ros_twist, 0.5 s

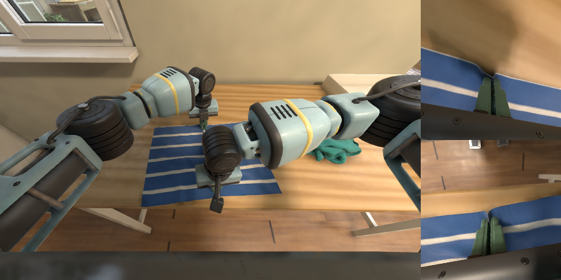R 375 -18 814, 0 1 -100, -15 99 1, 3. L 649 29 814, 1 0 -100, 16 -99 0, 3. Base. Head 0 50. Camera 209 0 1247, 64 0 -77, 0 -100 0

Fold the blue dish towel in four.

right_twist: {linear: {x: -0.002, y: -0.002, z: 0.026}, angular: {x: 0.00, y: 0.00, z: 0.02}}
right_gripper: {position: 0.005}
left_twist: {linear: {x: 0.000, y: 0.002, z: 0.024}, angular: {x: 0.00, y: 0.00, z: 0.00}}
left_gripper: {position: 0.000}
cmd_vel: {linear: {x: 0.000, y: 0.000}, angular: {z: 0.000}}
head: {pan: 0.00, tilt: 0.00}
